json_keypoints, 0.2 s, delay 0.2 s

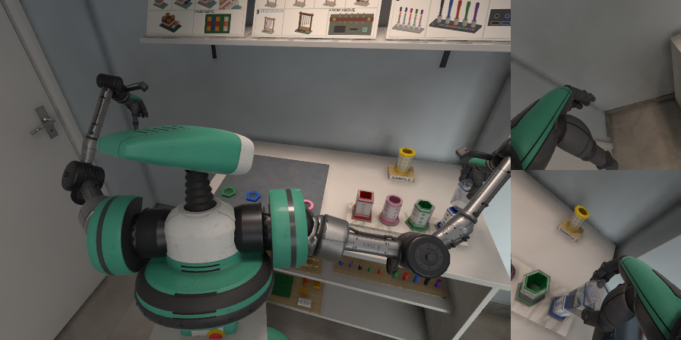R 267 -769 200, 0 0 -100, 94 -33 0, 43, tips 15 16 124, 24 73 126, 6 75 125, -10 43 56, -22 42 51. L 669 327 287, 0 0 -100, -100 0 0, 96, tips 15 12 123, 21 -106 124, 4 -106 125, -13 -107 122, -28 -104 102. Base. Camera -386 -146 784, 81 2 -59, -1 -100 -5
{"right": {"points": [267.1, -768.3, 319.7, 237.5, -758.4, 199.7, 296.4, -779.1, 199.7], "thumb": [14.9, 16.4, 124.5], "index": [23.6, 72.9, 125.8], "middle": [6.1, 75.0, 125.2], "ring": [-10.2, 42.7, 56.1], "little": [-21.8, 41.5, 51.1]}, "left": {"points": [669.3, 327.5, 406.6, 611.0, 327.6, 286.8, 727.0, 327.4, 286.4], "thumb": [15.1, 12.0, 123.1], "index": [21.1, -105.7, 124.2], "middle": [4.0, -106.2, 125.3], "ring": [-12.5, -106.9, 121.6], "little": [-28.1, -104.4, 102.2]}, "base": [0.0, 0.0, 0.000]}

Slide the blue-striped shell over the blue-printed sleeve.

{"right": {"points": [271.7, -769.6, 300.7, 248.4, -759.9, 181.1, 292.9, -775.9, 180.4], "thumb": [15.9, 30.3, 122.5], "index": [22.3, 65.6, 124.6], "middle": [5.9, 67.8, 123.6], "ring": [-10.3, 42.8, 55.9], "little": [-22.0, 41.5, 51.0]}, "left": {"points": [669.4, 327.7, 406.4, 611.1, 327.8, 286.6, 727.1, 327.6, 286.3]}, "base": [-0.1, 0.0, 0.001]}
